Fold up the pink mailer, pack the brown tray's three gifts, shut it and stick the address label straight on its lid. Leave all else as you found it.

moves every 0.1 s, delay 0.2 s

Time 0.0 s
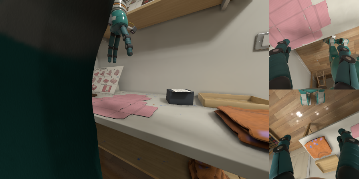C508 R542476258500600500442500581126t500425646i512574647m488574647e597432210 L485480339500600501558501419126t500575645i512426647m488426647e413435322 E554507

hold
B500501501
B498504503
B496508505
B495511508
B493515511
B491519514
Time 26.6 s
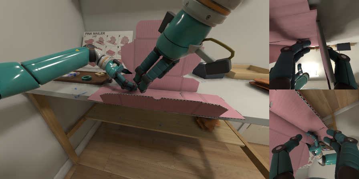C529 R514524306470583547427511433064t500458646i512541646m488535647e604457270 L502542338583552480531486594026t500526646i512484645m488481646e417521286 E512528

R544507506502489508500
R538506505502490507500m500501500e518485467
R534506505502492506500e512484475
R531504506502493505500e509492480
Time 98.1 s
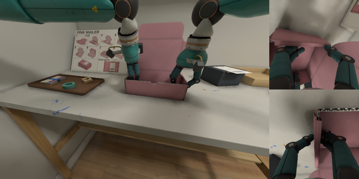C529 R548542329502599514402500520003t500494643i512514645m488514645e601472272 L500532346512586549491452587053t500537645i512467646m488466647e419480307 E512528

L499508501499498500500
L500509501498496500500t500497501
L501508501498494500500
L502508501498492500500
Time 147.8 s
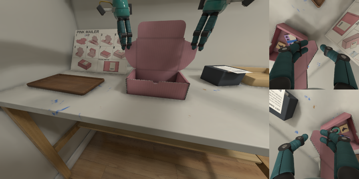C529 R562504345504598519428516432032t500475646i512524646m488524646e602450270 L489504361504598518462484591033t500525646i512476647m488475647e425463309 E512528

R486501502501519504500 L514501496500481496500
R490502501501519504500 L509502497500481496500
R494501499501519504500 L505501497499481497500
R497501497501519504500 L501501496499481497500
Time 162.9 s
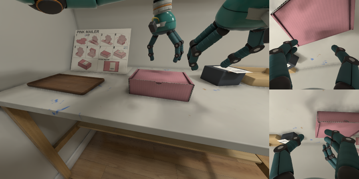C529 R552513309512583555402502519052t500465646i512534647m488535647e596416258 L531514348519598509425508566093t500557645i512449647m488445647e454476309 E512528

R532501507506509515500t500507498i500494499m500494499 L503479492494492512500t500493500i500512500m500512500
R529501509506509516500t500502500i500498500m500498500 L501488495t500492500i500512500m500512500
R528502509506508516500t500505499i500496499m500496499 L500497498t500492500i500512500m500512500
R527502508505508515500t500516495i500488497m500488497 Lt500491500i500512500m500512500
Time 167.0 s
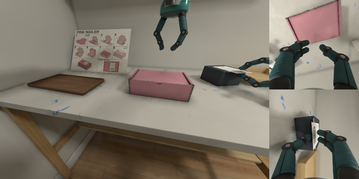C529 R614530339463523590497403524016t500484645i512516646m488517647e630500214 L532505344500600500417500556028t500523646i512479647m488478647e470463306 E512528

Rt500505500i500495500m500494500
Rt500505500i500495500m500495500
Rt500505500i500495500m500495500
Rt500505500i500495500m500495500
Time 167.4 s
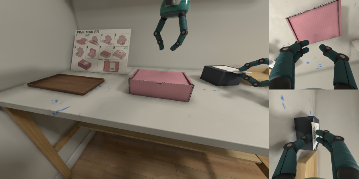C529 R614530338463523590497403524009t500487645i512512647m488513646e630500213 L532505344500600500417500556028t500523646i512479647m488478647e470463305 E512528

Rt500501500i500499500m500499500
Rt500503498i500498498m500497498
Rt500506496i500495497m500495497
Rt500508496i500494497m500494497
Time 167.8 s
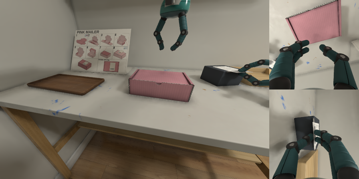C529 R614530338463523590497403524000t500491646i512507647m488508647e630500213 L532505344500600500417500556028t500523646i512479647m488478647e470463306 E512528

hold
hold
R501496498
R501491496
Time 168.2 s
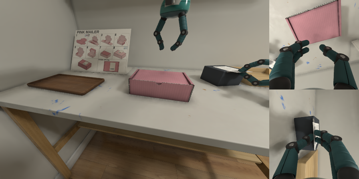C529 R614530339463523590497403524000t500492645i512507646m488508646e630500214 L532505344500600500417500556028t500523646i512479647m488478647e470463305 E512528

R501486492
R501483489
R501480488
R501477487
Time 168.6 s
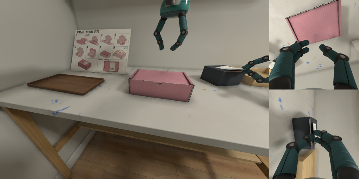C529 R615525336463523590497403524000t500493644i512507646m488507646e631497212 L532505344500600500417500556028t500523646i512479647m488478647e470463306 E512528

R499474484
R493472482500501500500
R479481483500504500500
R465491486500506501500
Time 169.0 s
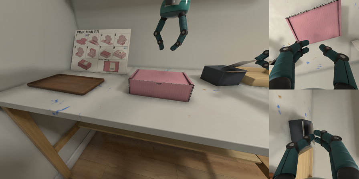C529 R615516331463523590497403524000t500493644i512507646m488507646e635488205 L532505344500600500417500556028t500523646i512479647m488478647e470463305 E512528

R458498488500507501500
R457500490500508500500
R457501490500508500500
R458500490500508500500
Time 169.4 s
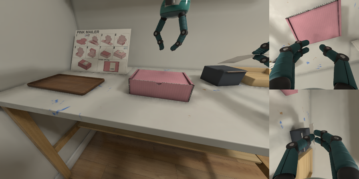C529 R599511324472523593500403524000t500493644i512507646m488507646e637478201 L532505344500600500417500556028t500523646i512479647m488478647e470463305 E512528

R458501489500508500500e499505519
R458501490500508500500
R457501491500507500500
R457500493500507500500
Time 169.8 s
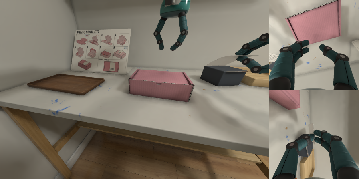C529 R581511320483523596503403524000t500493644i512507646m488507646e637475207 L532505344500600500417500556028t500523646i512479647m488478647e470463306 E512528

R458500495500507499500
R458500497500506499500e478543538
R459501499500504500500e474538538
R461501502500503500500
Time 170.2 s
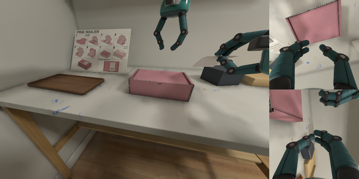C529 R563511317494523597505403523000t500493644i512507646m488507646e632492220 L532505344500600500417500556028t500523646i512479647m488478647e470463306 E512528

R462501505500502500500
R462500507
R463500508500501500500e466520531
R464500508e466515530
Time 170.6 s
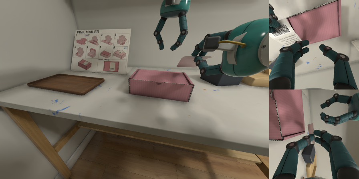C529 R546511318497523597506403523000t500493644i512507646m488507646e619508236 L532505344500600500417500556028t500523646i512479647m488478647e470463306 E512528

R465501509e466513527
R467501508e468512523
R479499505
R493500502
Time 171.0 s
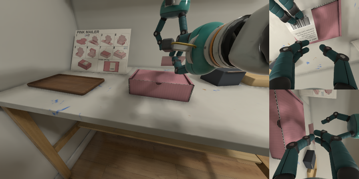C529 R530512322498523597506403523000t500493644i512507646m488507646e604516248 L532505344500600500417500556028t500523646i512479647m488478647e470463305 E512528

hold
hold
R502504505500498500500
R504508510500497500500 L500502500
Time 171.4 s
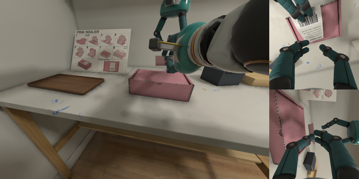C529 R527512323498523597506403523000t500493644i512507646m488507646e598517252 L532505344500600500417500556028t500523646i512479647m488478647e470463306 E512528

R505510512500497500500 L500511500
R505510511499497501500 L501521500
R503510506498497501500 L500527500
R501511501497499500500 L501527499500499500500
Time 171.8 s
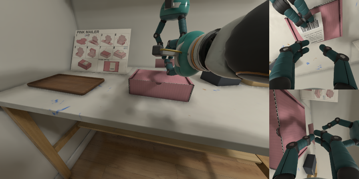C529 R528514326495523597505403523000t500493644i512507646m488507646e601516250 L532506344500600500417500556028t500523646i512479647m488478647e469464306 E512528

R499511497494500501500 L501526499
R499510496490500502500e500496504 L501525499
R499509496488500503500e501493506 L500523499
R499508496488500503500 L500519500
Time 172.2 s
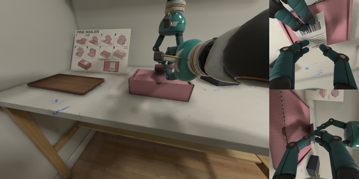C529 R528520327493530595507405530000t500493644i512507646m488507646e602516249 L532519344500600500417500555028t500523646i512479647m488478647e469470306 E512528

R499505497 L500514500
R500502499498500500500 L500510500500499500500
L500509500i500499500
R500499500 L500509500
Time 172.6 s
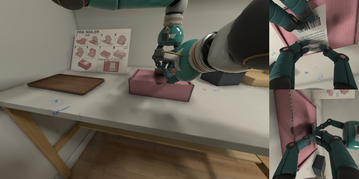C529 R528523326491541591510410542000t500493644i512507646m488507646e603515251 L532526343500600500417500555027t500523646i512479647m488478647e468475305 E512528

Li500497502
L499507501i500496502
Li500495503
Ri500493497m500497499 Li500494503
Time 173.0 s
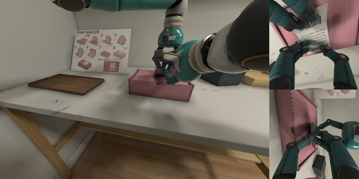C529 R528523326492542590509410543000t500493645i512507646m488506646e603515251 L533528343500600500416500555026t500523646i512481645m488478647e469475305 E512528

Lt500499500
Li500493504
L499507500500500501500
Li500492504
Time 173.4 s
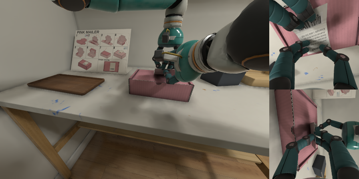C529 R528523326492542590509410543000t500493645i512507646m488506646e603515251 L533527343500600500416500555026t500523646i512481645m488478647e469475305 E512528

Rt500505498i500494498m500498499
R499498500t500502499i500498499m500499499 Li500491504
R500497500t500499500i500501500m500501500 Li500490504
R500497500t500498500i500502500m500503500
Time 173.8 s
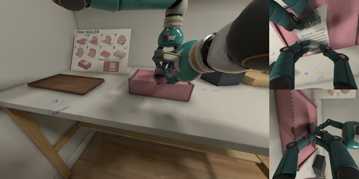C529 R528523326492542590509410543000t500492645i512508647m488506646e602515251 L533527343500600500416500555026t500523646i512481646m488478647e469475305 E512528

R499497500t500498499i500504500m500504500 Li500489504
R499497500t500498499i500505500m500505500
R499497500t500494499i500509500m500509501 Li500488503
Rt500494498m500508501 Lt500501499
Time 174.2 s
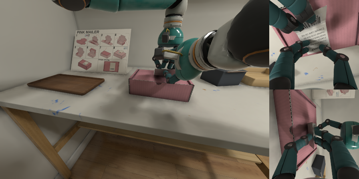C529 R528522326492542590509410542007t500486646i512510646m488509646e602514251 L533527343500600500416500555026t500522646i512481646m488478647e469475305 E512528

R499499499t500496498 Li500487503
R499500498m500503500 Lt500501500
Li500487503
R499501497t500503499 Li500486503m500501500
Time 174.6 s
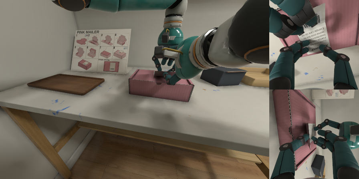C529 R528521326492542591509410542024t500477645i512518646m488517647e602514252 L532528344500600500416500555027t500523645i512480646m488478646e469475305 E512528

Rt500504499m500501500
R499501497t500505499
R499500497t500505499 L500507500i500486503
R500500497t500506499 Lt500500501
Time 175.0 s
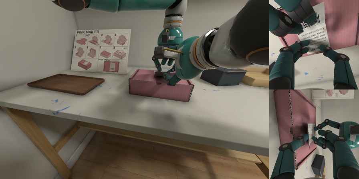C529 R528522325492541591509410542025t500476645i512518647m488518646e602514251 L532528344500600500416500555027t500523645i512479646m488477646e469475305 E512528

R500500497 Li500485504
R500501497t500506498
R499501497t500506498 Lm500501500
R499500496t500506498 Li500486503m500501500
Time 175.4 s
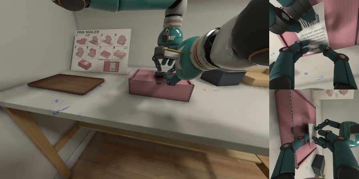C529 R528522325492541591509410542023t500478646i512518647m488519646e602515251 L532527344500600500416500555027t500522645i512479646m488478646e469475305 E512528

Rt500506498
R500500496 Lt500502500
Lm500499500
R499501497 Li500490503
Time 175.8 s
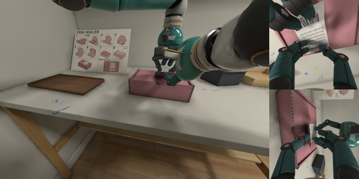C529 R528522324492541591509410542021t500480646i512518647m488519646e602515251 L532527344500600500416500555027t500522646i512476647m488479646e469475305 E512528

R499500497
R499500497 Li500491503
R499500497 Lt500502501
Li500492503
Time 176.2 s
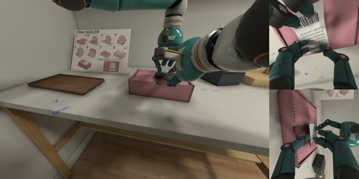C529 R528522323492542591509410542021t500480645i512518647m488519646e602515251 L532527343500600499417500555029t500523645i512476647m488478646e469475305 E512528

R499500497
R499500497 Li500492503
R499500497 Li500493502
R500500496
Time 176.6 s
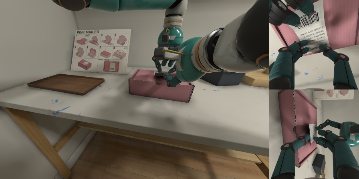C529 R527522322492542591509410542021t500481645i512518647m488519646e602516250 L533527343500600499417500555029t500523646i512476647m488478646e469475305 E512528

hold
R501502498499500500500t500498501 Li500495502
Li500496502
Rt500497501 Li500497502
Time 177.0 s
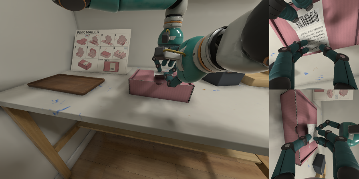C529 R527522321491542591509410542017t500484644i512518647m488519646e602516250 L533528344500600500416500555029t500523645i512475647m488478646e469475305 E512528

hold
Rt500499500 Li500498501
hold
Li500499501
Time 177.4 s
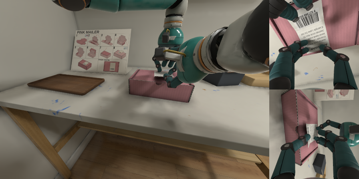C529 R527522321491542590509410543020t500481645i512518647m488519646e602516250 L533528343500600500416500555029t500523646i512475648m488478646e469475305 E512528

hold
Li500500501
Lt500501500
Li500501500
hold
Li500501500
Li500502500
R499501499
R499501496 Lt500496499i500505499m500502500
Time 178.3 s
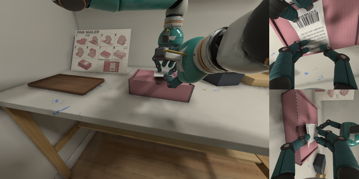C529 R527522321491542590509410543021t500481645i512518647m488519646e602516250 L533528343500600500416500555030t500524645i512476647m488478646e469475305 E512528

R498499491 Lt500492498i500508498m500505499
R497497487e499501500 Lt500491497i500509497m500507498
R502493485499501500500 L498502500t500493498i500506498
R511489485497503499500 L497494499t500498500i500501500m500503500
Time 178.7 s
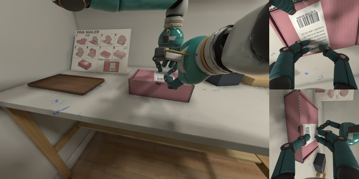C529 R526522318491542590509410543021t500481645i512518647m488519646e602517250 L533528343500600500416500555022t500520644i512481646m488479645e469475305 E512528

R523488489496505498500 L496490491t500507503i500494502m500495502e492502503
R534488495495507498500 L494491478m500494502e483508504
R539490499493508497500 L493499476e483511504
R540489501493509497500e512494491 L496505487
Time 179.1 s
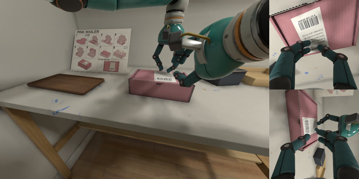C529 R533517312497546589510412546021t500481645i512518647m488519646e604515249 L532525340500600500416500555021t500519645i512482646m488481646e467475306 E512528

R541490502493509497500e506505487 L499511496t500501500
R542490501493509497500e509499489 L500510499
R542490501493509497500e515488493 L499508498
R541489502493508497500 L499506499
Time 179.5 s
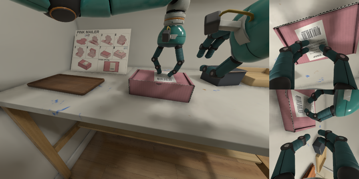C529 R551513312510555583513417554021t500481645i512518647m488519646e610512245 L530527335500600500416500555027t500523646i512479647m488478646e462479307 E512528

R532492502495506498500 L499502499
R515497501497504499500 L499496498
L498492494
L496491487e491493504
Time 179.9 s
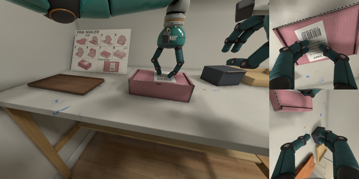C529 R567509312520561576516421559021t500481645i512518647m488519646e616506242 L530528335500600500416500555027t500523645i512479647m488478646e462480307 E512528

L495496483e488494504
L495501484
R500500500 L497505488
L498508494
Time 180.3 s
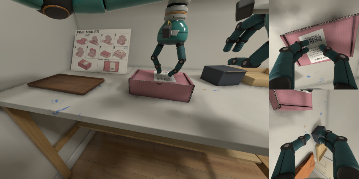C529 R567509312521562576517421560021t500481645i512518647m488519646e616506242 L529525330500600500416500555028t500523646i512479647m488478646e458478308 E512528

L500509498
L500509499
L500507499
hold
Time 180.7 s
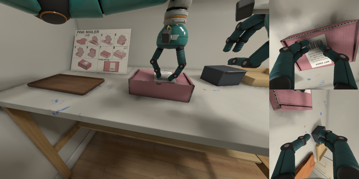C529 R567509312521562576517421560021t500481645i512518647m488519646e616506242 L528528326500600500416500555028t500523645i512479647m488478646e456480308 E512528

hold
hold
Lm500500501
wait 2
L499495499t500499500
L499485499e499487503
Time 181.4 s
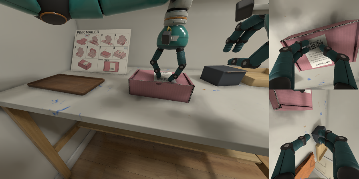C529 R567509312521562576517421560021t500481645i512518647m488519646e616506242 L528528326500600501416500555028t500524645i512479647m488479646e456480308 E512528

L498475501e497477504
L494473503e495477504
L485474508e487475504
L478477514e481477504
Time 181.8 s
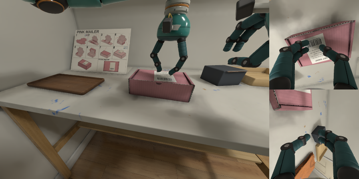C529 R567508312521562576517421560021t500481645i512518647m488519646e616506243 L527522326500600500416500555027t500523645i512479647m488478647e456475309 E512528

L473477518e478479504
L471480518e477479503
L471479519e477480501
L473480518
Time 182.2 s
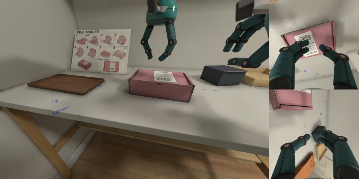C529 R567509312521562576517421560021t500481645i512518647m488519646e616506242 L517511333500600500416500555027t500523645i512479647m488478647e448465311 E512528

L483489511
L494496504
hold
hold
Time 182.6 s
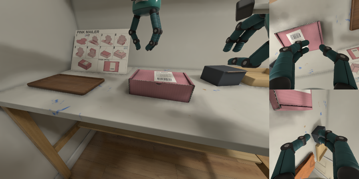C529 R567509312521562576516421560021t500481645i512518647m488519646e616506242 L508504338500600500416500555027t500523645i512479647m488478647e440459311 E512528

hold
hold
hold
hold
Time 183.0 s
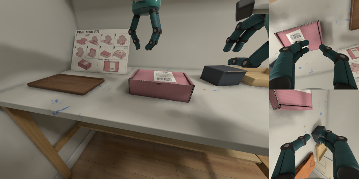C529 R567509312521562576517421560021t500481645i512518647m488519646e616506242 L508504339500600500416500555027t500523645i512479647m488478647e440459311 E512528

hold
hold
hold
hold
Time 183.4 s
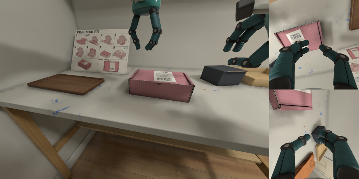C529 R567509312521562576517421560021t500481645i512518647m488519646e616506242 L508504339499600500416500555027t500523645i512479647m488478647e440459311 E512528

done
